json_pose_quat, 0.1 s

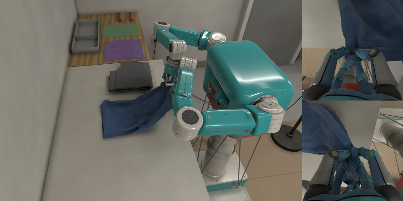R 336 -127 181, 14 6 -99, -74 67 -6, 2, tips 0 -10 123, 11 0 123, 0 5 123, -13 0 122. L 325 -7 179, 13 -6 -99, 73 -67 14, 0, tips 0 12 122, 11 0 123, 0 1 109, -3 0 127. Base. Camera 566 773 946, -11 -72 -69, -99 15 0
{"right": {"position": [0.336, -0.127, 0.181], "rotation": [0.075, -0.404, 0.912, 0.000], "gripper": 0.002, "thumb": [0.000, -0.010, 0.123], "index": [0.011, 0.000, 0.123], "middle": [0.000, 0.005, 0.123], "ring": [-0.013, 0.000, 0.122]}, "left": {"position": [0.325, -0.007, 0.179], "rotation": [0.054, 0.912, 0.405, 0.044], "gripper": 0.000, "thumb": [0.000, 0.012, 0.122], "index": [0.011, 0.000, 0.123], "middle": [0.000, 0.001, 0.109], "ring": [-0.003, 0.000, 0.127]}, "base": [0.000, 0.000, 0.000]}

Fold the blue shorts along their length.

{"right": {"position": [0.335, -0.126, 0.205], "rotation": [0.070, -0.404, 0.912, 0.007], "gripper": 0.000, "thumb": [0.000, 0.018, 0.101], "index": [-0.026, 0.000, 0.089], "middle": [0.000, -0.032, 0.086], "ring": [0.020, 0.000, 0.093]}, "left": {"position": [0.324, -0.006, 0.203], "rotation": [0.060, 0.913, 0.403, 0.035], "thumb": [0.000, -0.014, 0.102], "index": [-0.027, 0.000, 0.089], "middle": [0.000, 0.005, 0.107], "ring": [0.043, 0.000, 0.082]}}
